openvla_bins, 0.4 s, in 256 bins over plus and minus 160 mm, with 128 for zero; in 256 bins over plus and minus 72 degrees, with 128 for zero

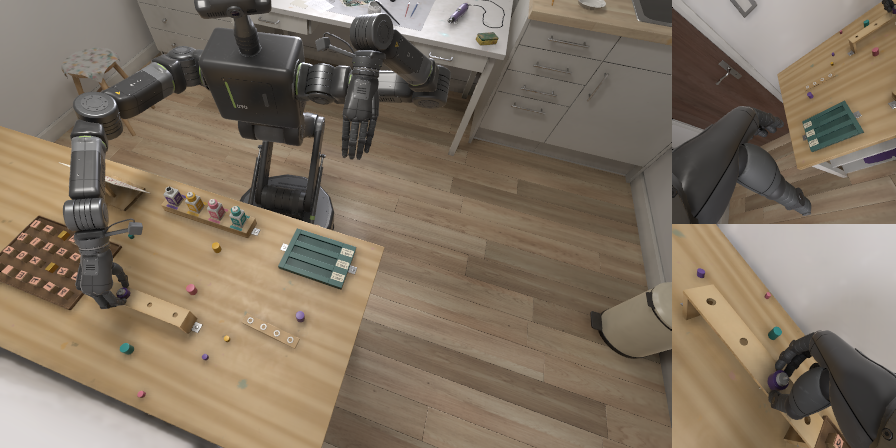R -544 173 852, -3 55 83, 0 84 -55, 27, tips 15 25 124, 24 68 125, 7 66 125, -10 40 66, -22 39 59. L 37 -213 816, -3 55 84, 17 -82 54, 96, tips 15 12 123, 21 -106 124, 4 -106 125, -13 -107 122, -28 -104 102. Base. Camera 901, 2 -55 -84

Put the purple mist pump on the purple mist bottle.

129 117 110 128 128 128 52 127 127 128 128 124 129 127 128 128 128 128 128 128 128 128 128 128 128 128 128 128 255 128 128 128 128 128 128 128 128 128 128 128 128 128 128 128 128 128 128
